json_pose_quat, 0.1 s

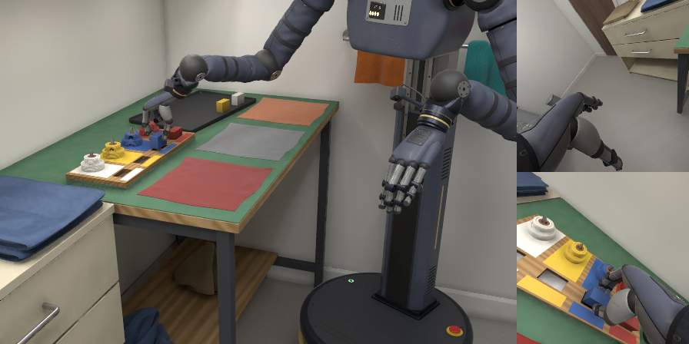R 485 -471 57, 2 -1 -100, 42 -91 2, 19, tips 16 29 124, 25 63 125, 7 63 125, -10 43 56, -22 42 51. L 454 287 114, 0 0 -100, -100 0 0, 96, tips 15 12 123, 21 -106 124, 4 -106 125, -13 -107 122, -28 -104 102. Base. Camera 1400 845 596, -65 -66 -38, -71 70 0
{"right": {"position": [0.485, -0.471, 0.057], "rotation": [0.006, 0.976, 0.216, 0.006], "gripper": 0.019, "thumb": [0.016, 0.029, 0.124], "index": [0.025, 0.063, 0.125], "middle": [0.007, 0.063, 0.125], "ring": [-0.010, 0.043, 0.056], "little": [-0.022, 0.042, 0.051]}, "left": {"position": [0.454, 0.287, 0.114], "rotation": [0.000, -0.707, 0.707, 0.000], "gripper": 0.096, "thumb": [0.015, 0.012, 0.123], "index": [0.021, -0.106, 0.124], "middle": [0.004, -0.106, 0.125], "ring": [-0.013, -0.107, 0.122], "little": [-0.028, -0.104, 0.102]}, "base": [0.000, 0.000, 0.000]}

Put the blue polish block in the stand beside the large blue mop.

{"right": {"position": [0.484, -0.470, 0.055], "rotation": [0.013, 0.977, 0.212, -0.001], "gripper": 0.004, "thumb": [0.018, 0.050, 0.117], "index": [0.023, 0.051, 0.121], "middle": [0.005, 0.052, 0.120], "little": [-0.021, 0.041, 0.052]}}
